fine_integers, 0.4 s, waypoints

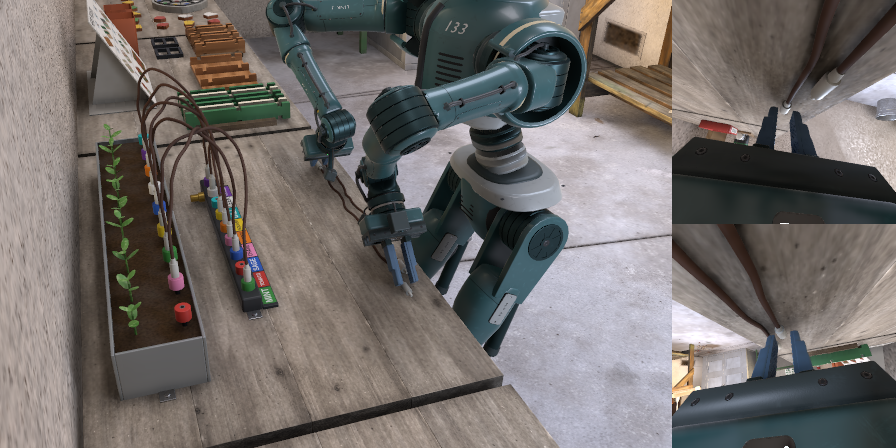R 288 -265 25, 0 -71 -70, 100 0 0, 19. L 285 258 26, 0 71 -70, -100 -1 0, 19. Base. Camera 729 1196 744, -27 -82 -51, -95 31 0
28784,-26470,2514,17596,17539,-7345,1946,28479,25849,2580,-17633,17478,7336,1858,0,0,0

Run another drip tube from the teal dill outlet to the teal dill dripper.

28988,-26483,2198,17592,17536,-7330,1946,28458,25874,1776,-17639,17483,7332,1858,-8,-3,-1
